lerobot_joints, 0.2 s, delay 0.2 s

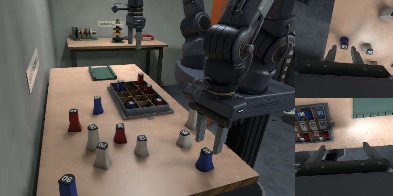R joints -8 5 -8 122 -24 55 14, 340 -253 183, 1 0 -100, 0 -100 0, 110. L joints 4 22 -27 117 -14 34 -4, 353 367 73, -1 0 -100, 22 -98 0, 42. Torso joints 436. Base. Camera 644 700 364, -34 -85 -41, -93 35 5
{"right_j1.pos": -7.6, "right_j2.pos": 4.9, "right_j3.pos": -8.2, "right_j4.pos": 122.2, "right_j5.pos": -23.8, "right_j6.pos": 54.7, "right_j7.pos": 13.6, "right_grip.pos": 100, "left_j1.pos": 4.0, "left_j2.pos": 22.5, "left_j3.pos": -26.8, "left_j4.pos": 117.5, "left_j5.pos": -14.0, "left_j6.pos": 33.7, "left_j7.pos": -4.2, "left_grip.pos": 38, "t1.pos": 436.3, "forward.pos": 0.0, "left.pos": 0.0, "turn_left.pos": 0.0}

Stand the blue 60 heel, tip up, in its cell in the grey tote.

{"right_j1.pos": 4.8, "right_j2.pos": 4.4, "right_j3.pos": -17.2, "right_j4.pos": 114.5, "right_j5.pos": -21.2, "right_j6.pos": 55.2, "right_j7.pos": -10.3, "right_grip.pos": 100, "left_j1.pos": 3.9, "left_j2.pos": 22.4, "left_j3.pos": -26.8, "left_j4.pos": 117.5, "left_j5.pos": -14.1, "left_j6.pos": 33.7, "left_j7.pos": -4.2, "left_grip.pos": 38, "t1.pos": 436.3, "forward.pos": 0.0, "left.pos": 0.0, "turn_left.pos": 0.0}
